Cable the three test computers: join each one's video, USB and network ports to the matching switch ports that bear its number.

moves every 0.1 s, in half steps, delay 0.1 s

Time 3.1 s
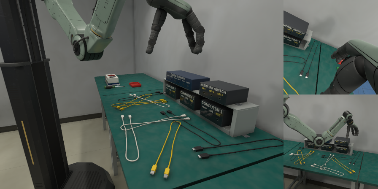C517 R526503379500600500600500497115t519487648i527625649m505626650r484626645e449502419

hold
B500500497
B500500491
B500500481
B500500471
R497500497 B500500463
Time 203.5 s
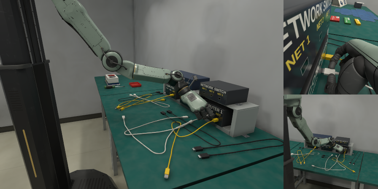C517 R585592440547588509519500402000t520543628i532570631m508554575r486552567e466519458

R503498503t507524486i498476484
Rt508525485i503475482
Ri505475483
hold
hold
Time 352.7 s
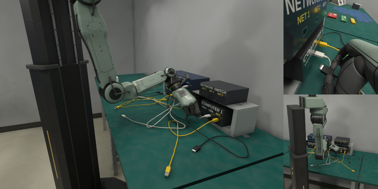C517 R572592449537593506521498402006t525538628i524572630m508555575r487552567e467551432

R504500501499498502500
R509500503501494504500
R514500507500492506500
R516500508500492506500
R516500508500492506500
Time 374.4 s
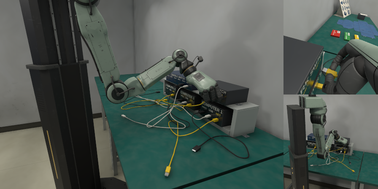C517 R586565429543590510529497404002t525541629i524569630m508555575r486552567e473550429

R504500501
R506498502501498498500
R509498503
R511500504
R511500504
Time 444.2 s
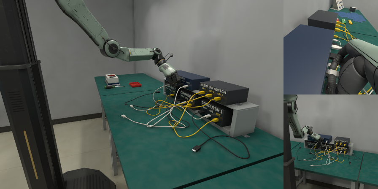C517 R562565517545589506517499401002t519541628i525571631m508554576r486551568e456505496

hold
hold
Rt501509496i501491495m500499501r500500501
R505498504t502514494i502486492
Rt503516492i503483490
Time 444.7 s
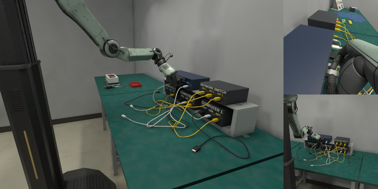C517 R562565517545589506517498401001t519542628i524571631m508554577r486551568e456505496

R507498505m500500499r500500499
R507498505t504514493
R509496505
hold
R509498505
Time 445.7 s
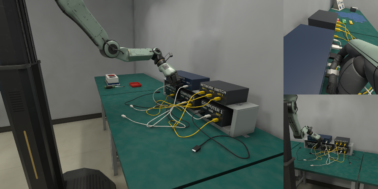C517 R560565517544590507519499402000t518543627i524571631m508554576r486551568e455505496

R433496490501482503500t504513494i503485491m500501499r500501500
R430496498502478501500
R436506517502466501500
R445514535499456502500
R449518541499450502500
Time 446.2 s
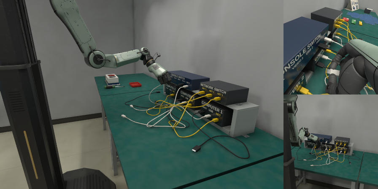C517 R543566519539590519542500409000t518543627i525571631m508554575r486552568e436519485

R451520542499450502500t503511495i501487493
R451522542501450503500t504512495i502485493
R451522542501450503500t504513494i503485492
R451524540501450503500
R453526542499450502500
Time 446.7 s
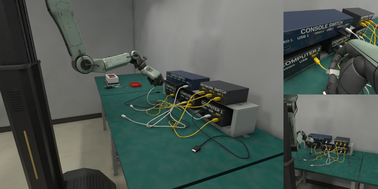C517 R528571531524591533579501439000t518543627i527570631m508554575r486552568e421524475

R453526542500450500500
R453526542502450501500
R453528542501450503500
R453530542499452502500
R453532542499452502500
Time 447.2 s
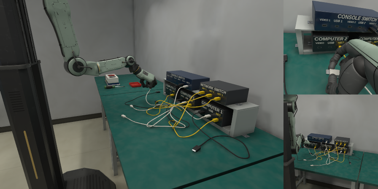C517 R514579543505592539598502483000t518543627i528570631m508554575r486552568e413526469

R453532542499450502500
R453532542499450502500
R452534544501450503500
R454534545501450503500
R457534542499452502500
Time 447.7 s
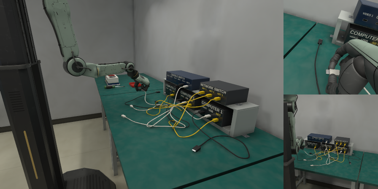C517 R499588555486592536595503530000t518543627i528570631m508554575r486552568e412526468

R461532537499458502500
R467528531499466502500
R477520523500476500500
R484514513500484500500
R493506506t505513495i499487493
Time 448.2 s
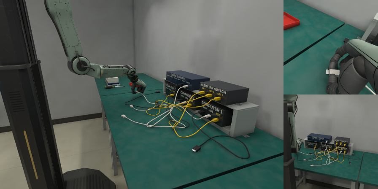C517 R490595564476593528581503559000t518543627i528570631m508554575r486552568e417525472

Rt505509497i498491495r500500499
R500498500502500501500t505505498i499494497
R500500500t504506498
hold
hold
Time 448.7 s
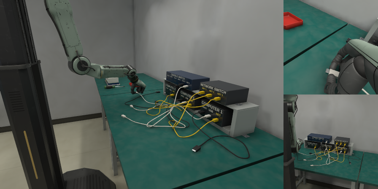C517 R489596564475593528580503560002t521541628i525571631m508554575r486552567e417525473

hold
R501508498498498499500
R501518496497496497500
R502524494499496496500
R502524494499496497500
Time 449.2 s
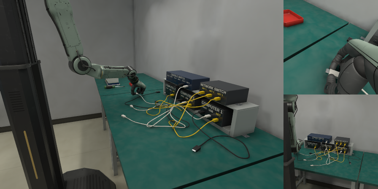C517 R489599564476593527579503562002t521541628i525571631m508554575r486552567e418525473

R501520496
R500514500t501507497
R498510499
R500502500501500498500
Rt501509496i501492496r500500501
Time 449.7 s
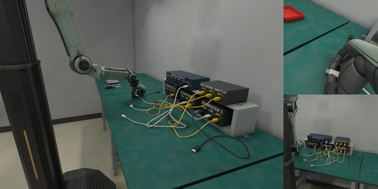C517 R490603563476594526578502563002t520541628i525571631m508554575r486552567e419525474

Rt501508497
Rt501505498i501495498
Rt500502499i500498499r500500499
Rt501500500i500501500r500500499
Rt501499500
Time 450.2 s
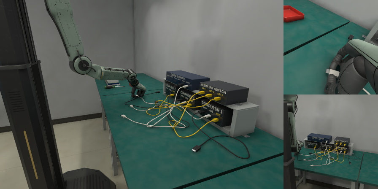C517 R490603563477594526578502563003t520541628i525571631m508554575r486552567e419525474

Ri500501500
Rt500499500i500501500
Rt500497500i500503500
Rt500494501i499506500m500499504r500498504
Rt501494501m500499507r500497507
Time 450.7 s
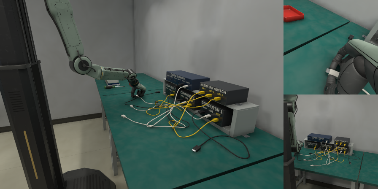C517 R490603563477594526578502563007t520538628i525574631m508554575r486552567e418525474

Rt502495501i498505500m500500507r500497508
Rm500500507r500499507
Rt501499500i499500500m500499508r500500506
Rt501504499i501496499m500499504r500500503
Rt500507498i501493498m500500497r500501497
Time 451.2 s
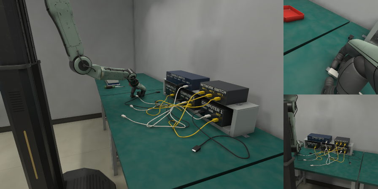C517 R490603563477594526578502563013t522533628i523578630m508553588r486549578e419525474

Rt500507498i501493498m500500496r500500496
R503500497501498503500t500505498i501495498m500500496r500500497
R507498492501496503500t500497501i499505502m500500503r500499504
R510498491501494503500t500495502m500500503
R510500491501494503500t500495503i499506503
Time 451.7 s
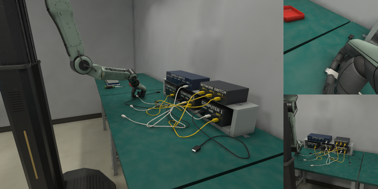C517 R490603562475593526576502565007t522538627i524575630m508553586r486548577e419525474

R508502495501496503500t500499501i500502501m500500503
R506504496499498502500
R503504497
hold
hold
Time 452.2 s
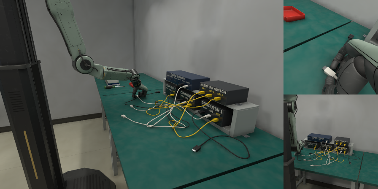C517 R492603561473593526574503567010t522536629i524577630m508553589r486548579e422524474

R499504496499508502500t500502500i500499500
R498504493499514502500t500505500i500495500
R498504495500510500500
Ri500495500
Rt500502498i500496498
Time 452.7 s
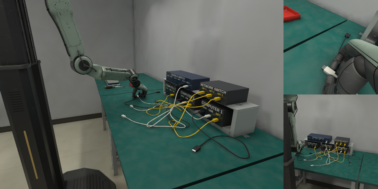C517 R492602560475593528579503562005t522539629i524574631m508553589r486548579e420525473

Rt501512493i502487493m500500497r500501497
R496504499t503522487i505478487m500499496r500500496
Rt504524487i505476486m500500496
Rm500500496r500500497
Rt504524487m500500496r500500497
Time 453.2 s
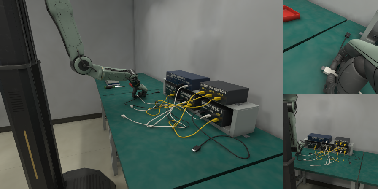C517 R492603560475593528579503562001t522542627i524571630m508552585r486548575e420525473

R500500500m500500496r500501497
R501482498t503522488i504478487m500500496r500501497
R507458492500506500500t503520490i504480489m500500496r500501497
R523444479500522500500t503516492i503484491m500500496r500501497
R535444464500538500500t502512494i502487493m500500497r500501497
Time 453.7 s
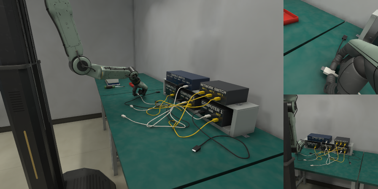C517 R493597559476593529581503558001t521542628i525571630m508552578r486550570e418525472

R541450458502546501500t502511495i500488494m500501497r500501497
R543458458502548501500t503513494i499487493r500501498
R545464459501550498500t503515493i502485492m500502499r500501499
R544466461501550498500t503517491i503483490m500501500
R544466461501548498500t504518490i504482489
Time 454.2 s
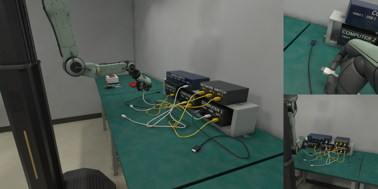C517 R506584547491592538598503517002t521541628i524571631m508554575r486551567e412526467

R545468459499548497500m500500501
R545470459499550497500
R543470458499550497500
R542470460499550497500
R544472461498550499500
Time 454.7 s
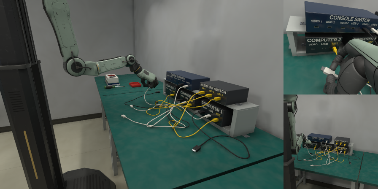C517 R518575535510592538596501471002t522541628i524570631m508554576r486552567e412526468

R545472463498548499500
R543474463499548497500
R544474461499550497500
R546474461498550499500t502518491
R546478461498550499500
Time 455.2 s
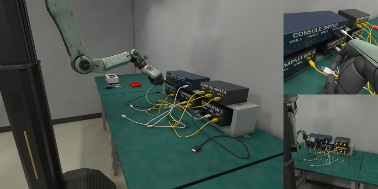C517 R531568524528591529572501430002t522541628i524570631m508554576r486552567e420525474

R546480461496550499500
R546482461496548499500
R547484466498546499500
R553494479498538499500
R556504493498526499500
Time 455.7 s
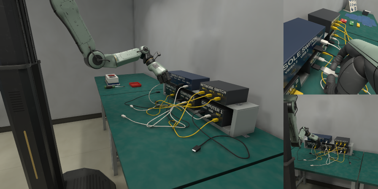C517 R545563513539591513534499406002t521541628i524570631m508554576r486552567e435519484

R547510505
R534510511
R515504506500500500500
R504498501
Rt501516492i503484491
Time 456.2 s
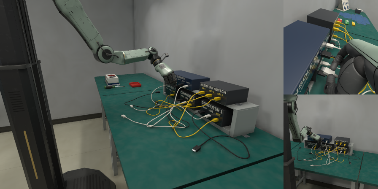C517 R554565514540591509526498404002t521541628i524570631m508554576r486552567e447512490

R500500500t500512494i502488493m500500499
Rt500508497i502491496r500501499
Ri502491495r500501500
hold
Rm500500501r500500501
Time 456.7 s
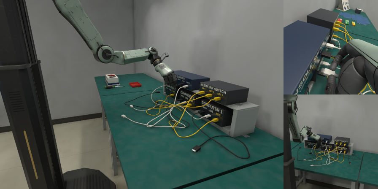C517 R554565514540591509526498404002t519541628i525570631m508554575r486552567e447512490

hold
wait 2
R506500502499506502500
R513500505497512503500
R515500506497512501500t502509496
R509502503497510501500t502508496
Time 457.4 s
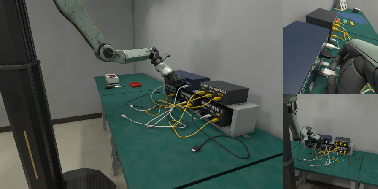C517 R555565514539592507522498403002t519541628i525570631m508554576r486552567e451510493

R504500501
hold
hold
R500500500
hold
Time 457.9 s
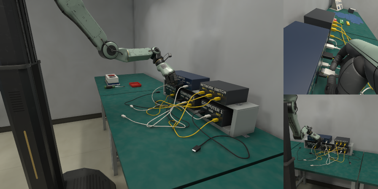C517 R557565515539592504518497402003t519541628i525570631m508554576r486552567e454507495

hold
hold
hold
hold
R504498501
R505498504
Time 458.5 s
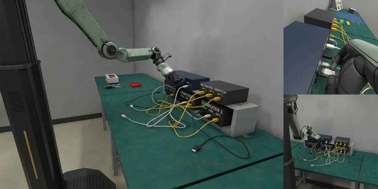C517 R557565515539592504518497402003t519541628i525570631m508554576r486552567e454507495

R507498505
R509498503
R511498504501500498500
R509500503501500496500
R508500503t503510496i502490494r500499500
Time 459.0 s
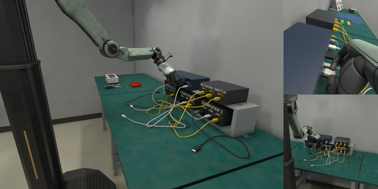C517 R559565516540592504518497402002t518541628i525570631m508554576r486552567e456505496

R508500503t503512495i502488493
Rt503513494i502486492
Rt504515494i503485491
Rt505517492i504483489
Ri503482489
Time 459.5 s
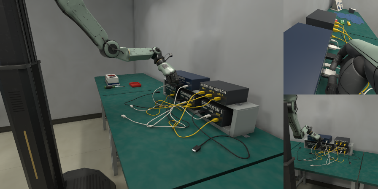C517 R559565516540591504518497402002t518541627i526570631m508554576r486552567e456505496

Rt505517492
hold
hold
hold
R505500504502502501500
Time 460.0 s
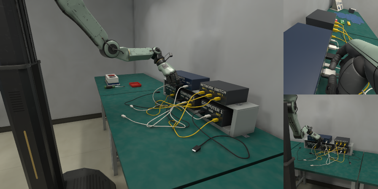C517 R559565516540591504518497402001t517542627i526570631m508554576r486552567e456505496

R503498503502506501500
R505498504502506501500
R508500503500504500500
R509500503
R511500504501498498500
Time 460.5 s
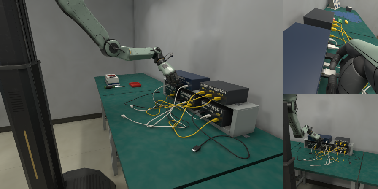C517 R559565516540591503514498401001t517542627i527570631m508554576r486552567e457504497

hold
hold
hold
R506498507503506499500
R504498508505512498500
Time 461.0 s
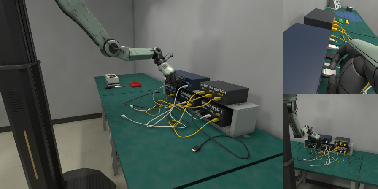C517 R559565516541591504514498401001t516542627i526570631m508554576r486552567e457504496

R504498508505516498500
R505498508505516498500t507516493
R507498509503512497500
R510498508503506499500
R512498507
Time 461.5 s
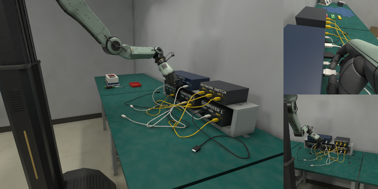C517 R559565516544590502501502400001t517543627i526571631m508554576r486552567e459501499

R512498507500500500500
hold
hold
R511498504t508516492
R508498503501500503500
R506496502502500505500
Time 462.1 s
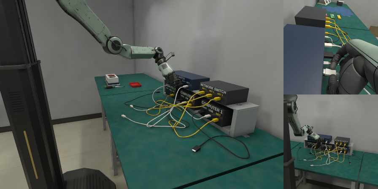C517 R559565516543590502500502400001t517543627i526570631m508554576r486552567e460501499

R506496500502498507500
R506496500502496507500
R506498500502498507500
R508498501
R512498502
